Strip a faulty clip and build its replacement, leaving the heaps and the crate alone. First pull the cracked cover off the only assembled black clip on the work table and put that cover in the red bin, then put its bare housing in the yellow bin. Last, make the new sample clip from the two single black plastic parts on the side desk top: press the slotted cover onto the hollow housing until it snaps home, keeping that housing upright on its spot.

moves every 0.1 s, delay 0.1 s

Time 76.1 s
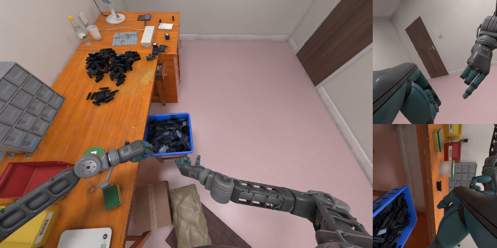C563 R503659281491562578401500488072t515488623i515606624m506544574r490540567e619629235 L461641284546588513429545447000t521456580i517452625m506457574r490460566e366591197 E491563

B527493564
B529492568
B531490572
B533487576
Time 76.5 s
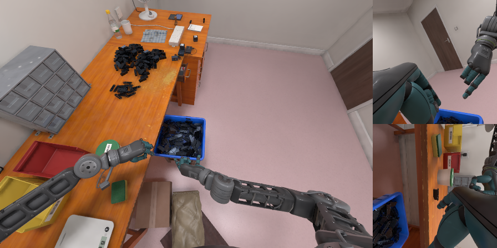C563 R503659281491562578401500488072t515488623i515606624m506544574r490540567e619629236 L461641284546588513429545447000t521456580i517452625m506457574r490460566e366591197 E491563

B534484579
B534481581
B534479582
B534477584
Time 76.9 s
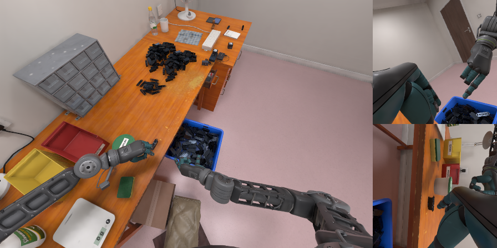C563 R503659281491562578401500488072t515488623i515606624m506544574r490540567e619629236 L461641284546588513429545447000t521456580i517452625m506457574r490460566e367591197 E491563

B533474585
B531471585
B529469585
B527469584
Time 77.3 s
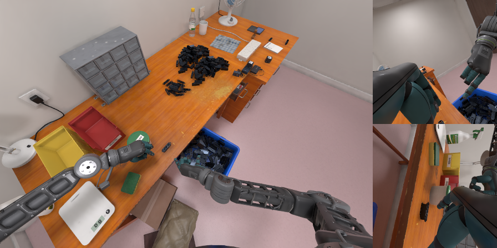C563 R503659281491562578401500488072t515488623i515606624m506544574r490540567e620629236 L461641284546588513429545447000t521456580i517452625m506457574r490460566e367591196 E491563

B524468583
B520468581
B517468578
B515469575
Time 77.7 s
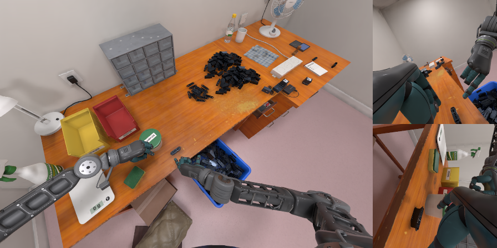C563 R503659281491562578401500488072t515488623i515606624m506544574r490540567e619629231 L461641284546588513429545447000t521456580i517452625m506457574r490460566e366591199 E491563

B513470572
B510472568
B507474564
B505477559
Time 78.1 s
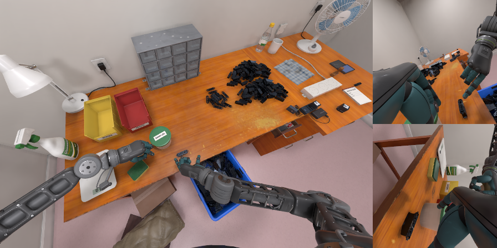C563 R503659281491562578401500488072t515488623i515606624m506544574r490540567e620629234 L461641284546588513429546447000t521456580i517452625m506457574r490460566e367591196 E491563

B504479554
B503481548
B501484543
B500487537
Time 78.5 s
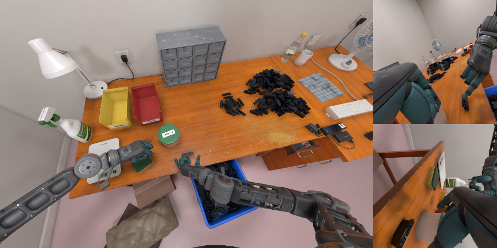C563 R503659281491562578401500488072t515488623i515606624m506544574r490540567e620629233 L461641284546588513429545447000t521456580i517452625m506457574r490460566e367591197 E491563

B501489531
B501492524
B500494517
B499496511
